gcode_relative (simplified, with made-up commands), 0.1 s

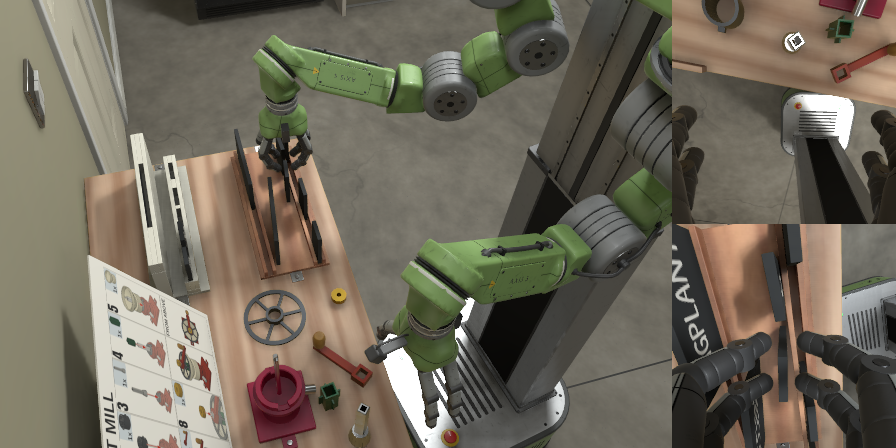R 381 -347 962, -1 0 -100, -96 27 1, 18, tips 18 -16 146, 18 18 146, -18 16 146, -18 -17 147. L 405 217 1085, 0 0 -100, 0 -100 0, 126, tips 18 74 147, 18 -74 147, -18 -74 147, -18 74 147. Base. Camera 711 542 2009, -27 -53 -80, -90 43 2

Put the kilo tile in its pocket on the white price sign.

T1 G91 G1 X0.4 Y0.6 Z-2.8 A0.0 B0.0 C0.0 S10.5
T1 M100 (thumb) 0.0 2.2 0.0
T1 M100 (index) 0.0 -1.6 0.0
T1 M100 (ring) 0.0 1.8 0.1
